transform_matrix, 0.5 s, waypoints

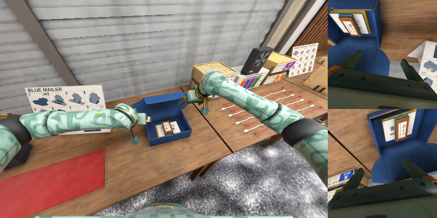R 559 -140 216, 40 20 -89, -25 96 10, 110. L 474 131 183, 59 0 -81, -2 100 -2, 110. Base. Head 0 46. Camera 130 0 620, 70 0 -72, 0 -100 0
right matrix: -0.880 -0.253 0.401 0.559 -0.188 0.962 0.196 -0.140 -0.436 0.097 -0.895 0.216; gripper: 0.110
left matrix: -0.808 -0.016 0.589 0.474 -0.023 1.000 -0.004 0.131 -0.589 -0.016 -0.808 0.183; gripper: 0.110
base: 0.000 0.000 0.000
head: 0.001 0.802

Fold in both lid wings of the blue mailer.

right matrix: -0.687 -0.498 0.530 0.620 -0.400 0.867 0.296 -0.143 -0.607 -0.008 -0.795 0.165
left matrix: -0.808 -0.016 0.589 0.539 -0.023 1.000 -0.005 0.134 -0.589 -0.018 -0.808 0.163
